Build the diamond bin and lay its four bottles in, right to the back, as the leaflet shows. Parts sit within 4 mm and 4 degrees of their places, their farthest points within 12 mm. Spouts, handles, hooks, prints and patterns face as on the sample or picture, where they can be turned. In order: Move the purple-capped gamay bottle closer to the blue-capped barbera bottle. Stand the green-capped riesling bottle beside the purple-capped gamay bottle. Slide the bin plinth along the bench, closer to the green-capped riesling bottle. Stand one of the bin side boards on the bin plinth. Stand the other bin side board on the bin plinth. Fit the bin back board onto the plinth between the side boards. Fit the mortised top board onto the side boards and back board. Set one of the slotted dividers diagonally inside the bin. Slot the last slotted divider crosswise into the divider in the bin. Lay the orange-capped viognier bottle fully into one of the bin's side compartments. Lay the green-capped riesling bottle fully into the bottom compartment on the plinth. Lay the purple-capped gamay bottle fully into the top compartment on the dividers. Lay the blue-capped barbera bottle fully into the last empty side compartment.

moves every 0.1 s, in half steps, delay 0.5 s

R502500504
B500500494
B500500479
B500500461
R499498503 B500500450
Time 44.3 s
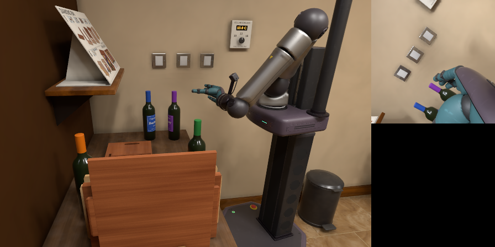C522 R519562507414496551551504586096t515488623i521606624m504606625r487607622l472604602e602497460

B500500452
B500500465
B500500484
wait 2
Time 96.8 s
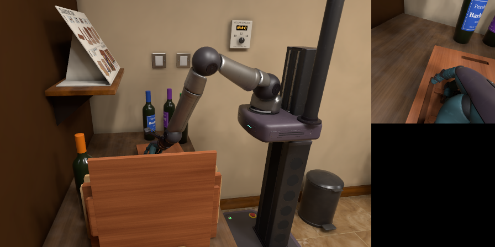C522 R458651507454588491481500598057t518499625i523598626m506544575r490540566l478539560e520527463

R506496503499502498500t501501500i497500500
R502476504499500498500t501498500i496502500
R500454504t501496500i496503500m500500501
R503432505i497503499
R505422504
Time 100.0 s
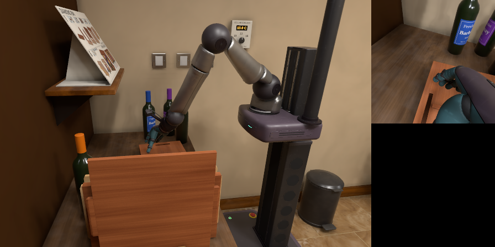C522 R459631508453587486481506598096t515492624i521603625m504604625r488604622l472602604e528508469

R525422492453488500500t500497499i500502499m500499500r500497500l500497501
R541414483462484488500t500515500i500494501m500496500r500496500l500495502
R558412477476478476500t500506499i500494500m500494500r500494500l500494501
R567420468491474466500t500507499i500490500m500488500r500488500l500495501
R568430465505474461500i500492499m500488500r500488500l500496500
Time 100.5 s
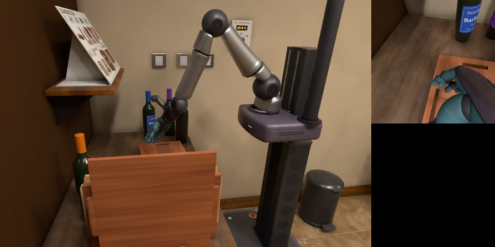C522 R460622508447575460479534592077t515504626i521594626m504598625r488596622l472598606e530495498

R565440464513474460500t500503500i500491500m500494500r500495500l499495499
R561446466518476461500t500503500i500496500m500495500r500495500l499496498
R562450463523476461500t500504500i500495500m500495500r500496500
R563456456526478464500t500504500i500496500m500495500r500495500l500500499
R564462440530480466500t500504500i500495500m500495500r500496500l500497500e547488460
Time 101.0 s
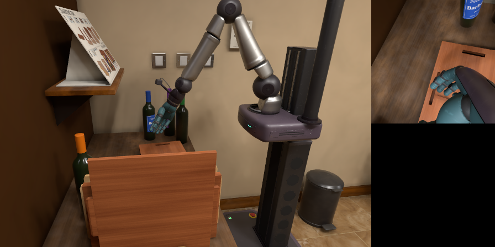C522 R469606504459567438474556578059t515511625i521585626m504586625r488586622l473584610e547482512

R564470424534482471500t500504500i500496500m500496500r500496500l500496500
R562480403541486479500t500504500i500497500m500496500r500496500l500496500
R558490382544488489500t500504500i500497500m500497500r500496500l500496500
R551504368546494497500t500504500i500497500m500497500
R543514361544498507500t500504499i500497499r500498500l500497500
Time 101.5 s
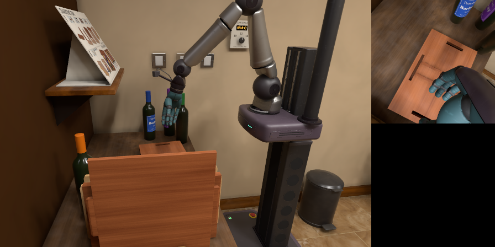C522 R485594495493583444476553582044t515516624i521575626m504575625r488576622l473579609e562476493

R535524363543502514500t501515497i500491498m500495499
R528530366540504520500t500505499i500496499m500498499
R522530385533504521500t501515496i500492498m500495498
R517526410524504517500t499494502i500504502m500502501
R512516444515502512500i500505501m500502501
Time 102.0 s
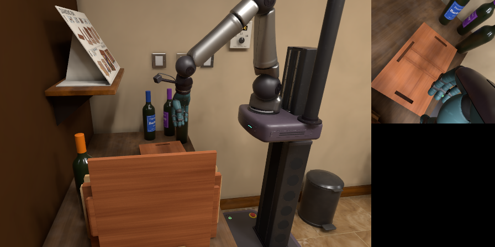C522 R496592476508595468474533591034t515522624i521570626m504570625r488570622l473573609e568476484

hold
hold
hold
R501502502
R499518503
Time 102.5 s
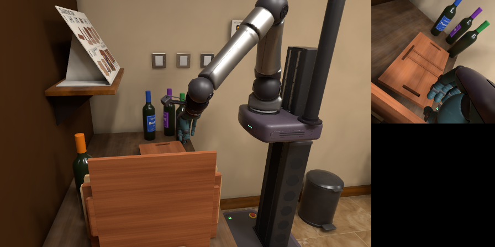C522 R501598450496600496474503597014t516535622i521562624m504566624r488569622l472571609e569486461

R498536501
R496554502
R496562500497500499500
R496558502
R499546503
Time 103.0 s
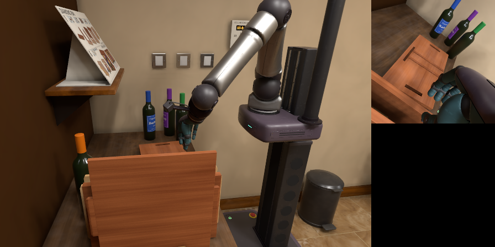C522 R501599447493600499475499597028t515525625i521568625m504568625r488569622l472571609e570488457

R501526502
R501512502
R501502502
Rt500506500i500496500m500495500r500495500l500495500
hold
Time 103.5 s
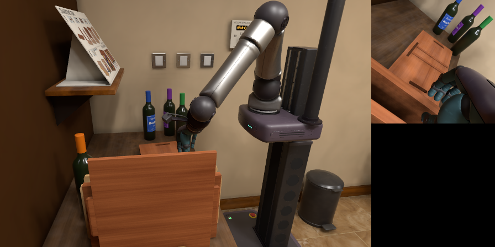C522 R500609447494600498475500597028t515525625i521568625m504568625r488569622l472571609e566494452

Rt500506500m500495500r500495500l500495500
Rt500505500i500496500m500495500r500495500l500495500
Rt500505500m500495500r500495500l500495500
Rt500505500i500496500m500495500r500495500l500495500
Ri500496500m500495500r500495500l500495500
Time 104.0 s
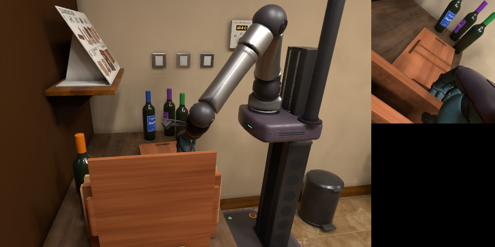C522 R500613447494600498475500597026t515526625i521568625m504567625r488568622l472570609e565496450

Rt500500499i500496500m500500499r500495500l500495500
Rt501507498i500499500m500498499
Rt501517494i500496498m500497498
Rt502525491i500492497m500494498r500497499
Rt502525490i500490496m500493497r500496498
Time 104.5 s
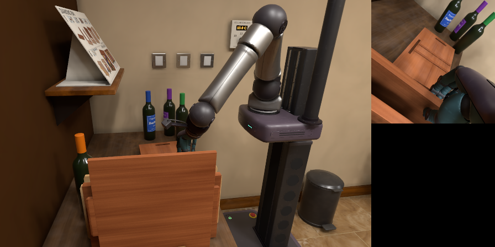C522 R500613447494600498475500597012t515534625i521562625m504560626r488560622l472561609e565496450

R504496503
R511482503500502500500t502523491r501495498
R521462505
R531444509
R539432509500500500500
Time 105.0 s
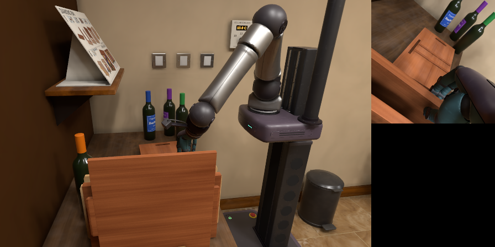C522 R500613447494600498475500597009t515536624i521560625m504559625r487557622l472557609e565496450

R547430512
R551430512501500497500
R558434513
R565438513500502496500
R571446515502502495500
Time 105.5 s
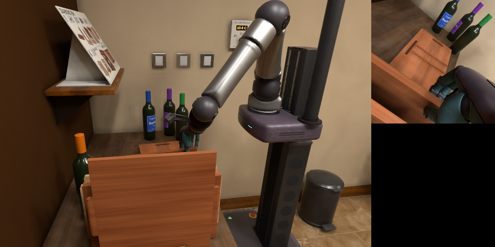C522 R504607447494600498475500597009t515535624i521560625m504558625r488557622l472557609e568492453

R573452514
R565460513
R556466512501500497500
R536478508
hold
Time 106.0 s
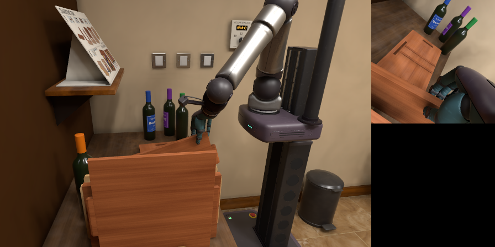C522 R515594449496600498475500597009t515535624i521560625m504558625r488557622l472557609e577483463

hold
R504496503
hold
hold
R482490500499502503500
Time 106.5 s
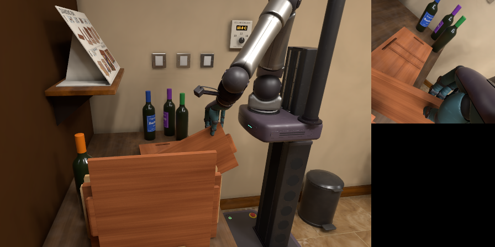C522 R526587451498600499475500597009t516535624i521560625m504558625r488557622l472557609e583477473

R461482495498502505500
R432474490498500510500
R412470487497500513500
R398468485498500514500
R392470484498500514500
R391476485497500515500
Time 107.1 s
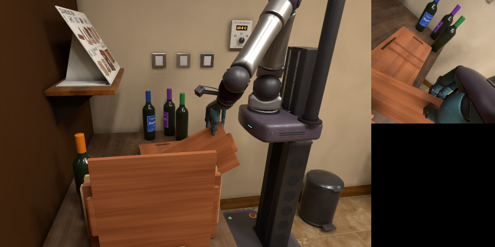C522 R527587451498600499475500597009t516535624i521560625m504558625r488556622l472557609e583477473

R388484484497500515500
R388490484497502515500
R386498485497500515500
R388506484497500515500
R388512484497500515500
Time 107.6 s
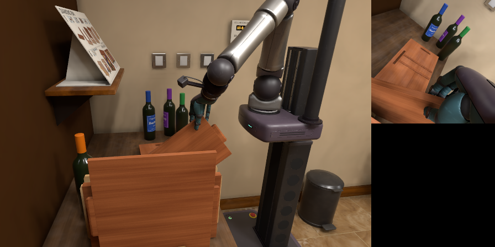C522 R507580448490599498475499597009t515536624i521560625m504558625r488556622l472557609e578480468

R388518484498500514500
R391524485498500514500
R391528485497500515500
R393528485497502515500t501522491i499490496m501493497
R393528485497502515500
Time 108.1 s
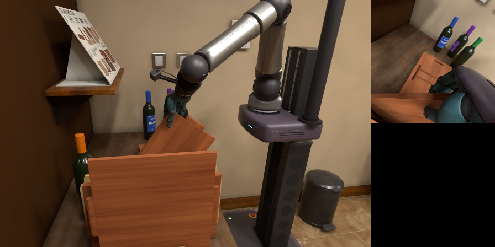C522 R485577444481598496475499597009t515536624i521560625m504558625r488557622l472557609e570485462

R398526485497500515500
R415526488496500513500
R435524491497500511500t500517494i499493498m500495498r500497499
R461516495t500506498i500498499m500498499r500499500
Rt500499500i500501500m500501500r500501500l500501500
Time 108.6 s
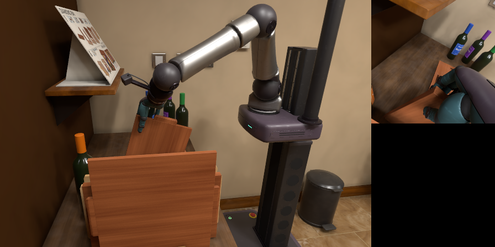C522 R462581441472596495475498597009t515535624i521560625m504558625r488557622l472557609e558497453

R496504502499500503500t500497500i500503500m500503500r500503500l500504500
Rt500496500i500505500m500505500r500505500l500506500
Rt500489499i500511500m500511500r500513500l500515500
Ri500507500m500509500r500510500l500512500
Rt499494500r500508500
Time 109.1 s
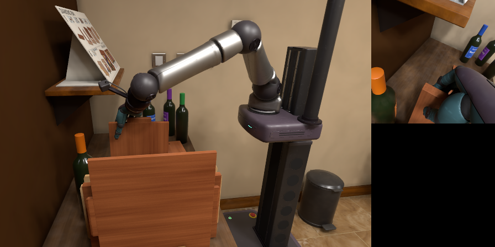C522 R444586438464593494476497597009t515535624i521560625m504558625r488557622l472557609e547507449

hold
hold
Rt500501500
Ri500500501
hold
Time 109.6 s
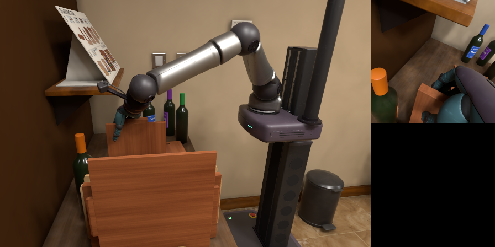C522 R443587438463593494476497597029t516525624i521570625m504568625r488568622l472570609e547508449

hold
R511496503502500495500
R520494503503500487500
R534490505503500476500
R546488506504500469500
R553486506507500461500
R556486507507500461500
R548494506506500463500
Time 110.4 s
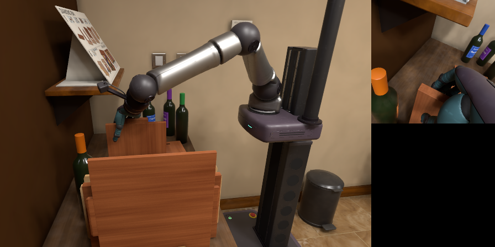C522 R444587438465594494476497597031t515524624i521570626m504570625r488571622l472572609e547508449

R541504506505500470500
R528518506503500480500
R516528505503500487500
R509532504
R504530503
